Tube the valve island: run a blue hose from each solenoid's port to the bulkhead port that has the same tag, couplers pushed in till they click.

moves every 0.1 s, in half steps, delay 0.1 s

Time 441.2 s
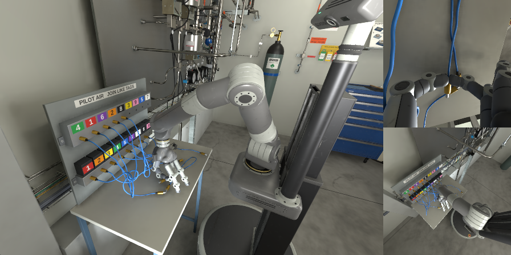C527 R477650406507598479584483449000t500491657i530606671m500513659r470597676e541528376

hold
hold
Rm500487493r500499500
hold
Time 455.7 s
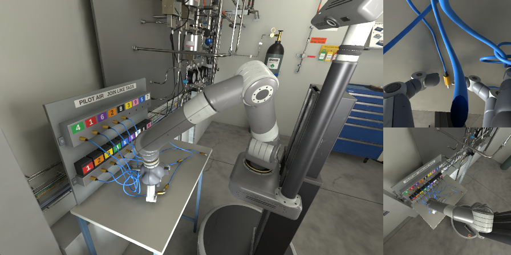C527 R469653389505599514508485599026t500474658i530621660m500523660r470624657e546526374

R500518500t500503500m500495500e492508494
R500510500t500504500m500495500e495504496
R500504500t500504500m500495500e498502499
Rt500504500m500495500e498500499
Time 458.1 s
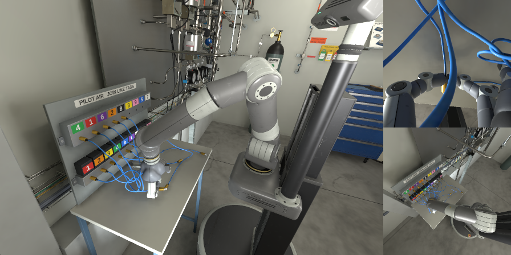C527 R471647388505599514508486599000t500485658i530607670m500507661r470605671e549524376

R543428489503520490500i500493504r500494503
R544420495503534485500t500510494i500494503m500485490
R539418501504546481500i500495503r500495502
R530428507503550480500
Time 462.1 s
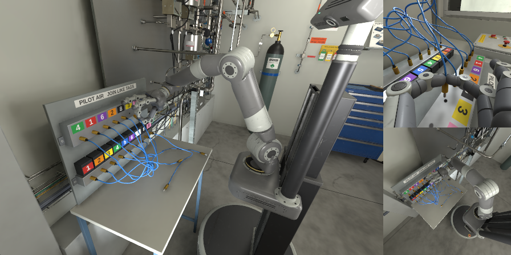C527 R443584431450546427483412456000t500486658i530595676m500507661r470595676e542518415

hold
R500500500500502500500
R496498502
R488496506500500503500
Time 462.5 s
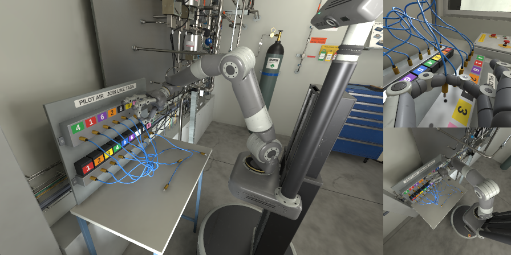C527 R443584431449546427483412456000t500486658i530595676m500507661r470595676e542518415

R482498507
R484498505
R488498503
R489500502
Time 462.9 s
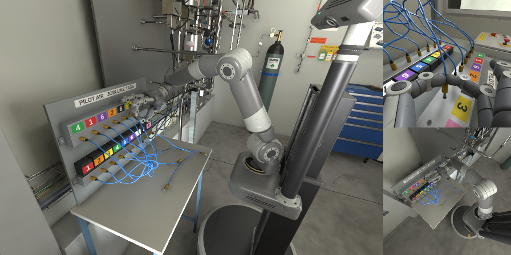C527 R440584433449546427484412456000t500486658i530595676m500507661r470595676e539519416

R492502501
R498498503
R501494508
R503492512
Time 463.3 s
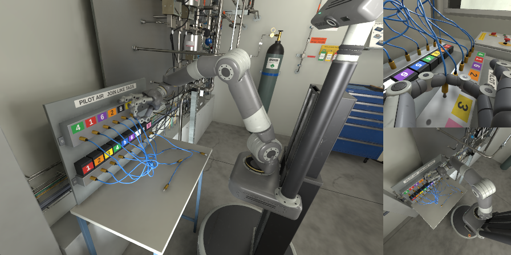C527 R439584433449546427484412456000t500486658i530595676m500507661r470595676e539520416

R504492515500502500500
R504492515
R502492514
R499494512
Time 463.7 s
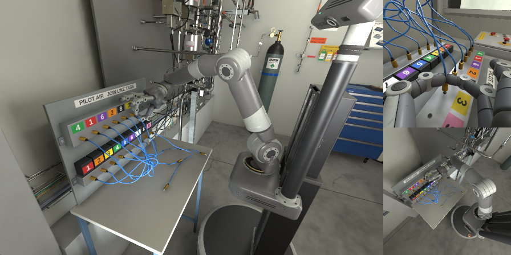C527 R440583435449546427484412456000t500485659i530595676m500507661r470595676e539520417

hold
R500496507
hold
hold
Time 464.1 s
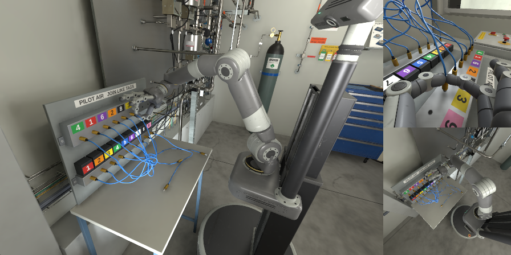C527 R440582436449546427484412456000t500485659i530595676m500507661r470595676e539520418

hold
R498498506t500515491i500501500m500477484r500501499
R494496508t500517489m500474481r500500499
R490496510i500500501m500473480
R486496512t500518488r500499500
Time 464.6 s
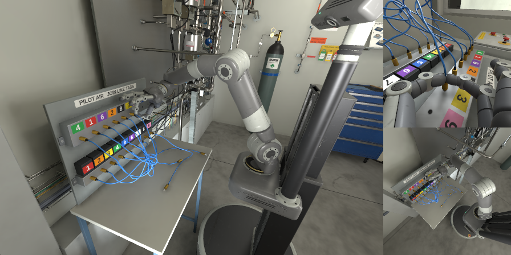C527 R439582436449546427484412456000t500485659i530596676m500507662r470595676e538520418

R479496515m500473479
R471496516
hold
hold
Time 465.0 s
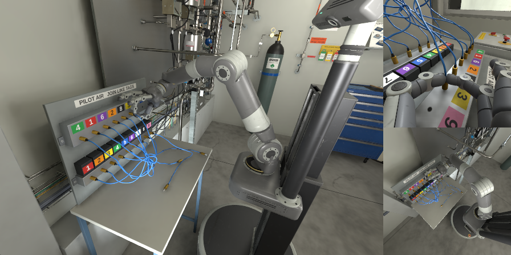C527 R438582437450546427484412455000t500485659i530595677m500507662r470595676e536521419

R489498509
R498498506
R502498504
R505498504
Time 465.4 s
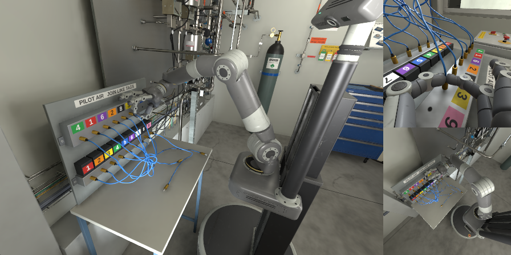C527 R438582437449546427484412456000t500485659i530595677m500507662r470595676e537521419

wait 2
R502498504t500515489i500503498m500476482r500503499
R500500503t500503495i500514492m500493491r500513493
Rt500489498i500521487m500514497r500524486
R503498502t500483501i500517490m500522499r500521487
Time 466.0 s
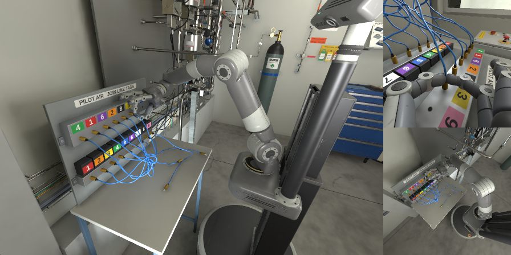C527 R438582437449546427484412456000t500485659i530599675m500507661r470598675e538520419

R512492507502502501500t500481502i500516489m500524500r500516489e509494491
R525484511504504501500t500488502i500512491m500515502r500510492e524486488
R534474508514512501500t500495500m500505500e566466481
R540466502522520501500e607450479
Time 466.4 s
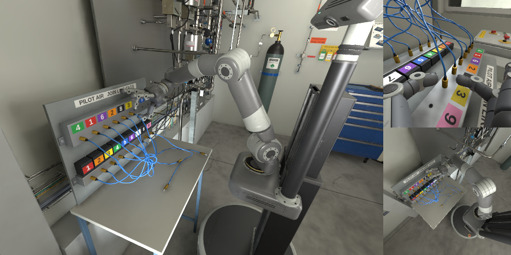C527 R440580438447547429484412455037t500469659i530620661m500529660r470621660e540519417

R536468494523522502500t500501499m500499500e620452489
R526478494524520501500e621462507
R520482493524518501500e623470528
R523484489524514501500
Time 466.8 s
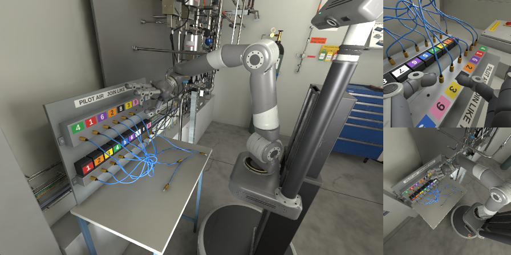C527 R448575438437556446477420444037t500468658i530623659m500529660r470625657e565509415

R530492482527508500500
R534498478530504500500e604500551
R539504474532496501500e579504528
R546526464531480498500e548504508
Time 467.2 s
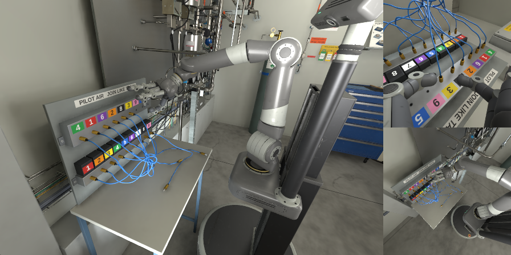C527 R454573435434565462473433431037t500469658i530623659m500529660r470625657e589507426

R552548456528464493500e520502503
R551560458523456489500e497500500
R550564459520452490500
R550570462519450491500
